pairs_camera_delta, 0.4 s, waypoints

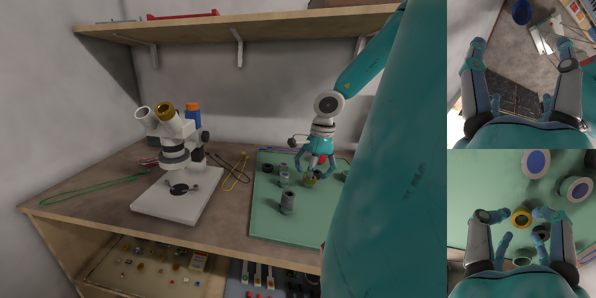R 282 73 525, 0 91 41, 59 -33 74, 51, tips 0 -32 123, 32 0 123, 0 32 123, -32 0 123. L -420 -69 -198, 3 93 38, 36 -36 86, 126, tips 0 73 123, 73 0 123, 0 -73 123, -73 0 123. Base. Head -53 24. Camera 342, 0 -91 -41

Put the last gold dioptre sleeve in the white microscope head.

R: position x=+0 y=+16 z=+7 rotation rx=+0.4 ry=+0.1 rz=+0.2 grip=-2 thumb thumb_x=+0 thumb_y=+2 thumb_z=+0 index index_x=-2 index_y=+0 index_z=+0 middle middle_x=+0 middle_y=-2 middle_z=+0 ring ring_x=+2 ring_y=+0 ring_z=+0 | L: position x=+0 y=+0 z=+0 rotation rx=-0.3 ry=-0.3 rz=+0.0 | base forward=+0 left=+0 turn_left=+0.0
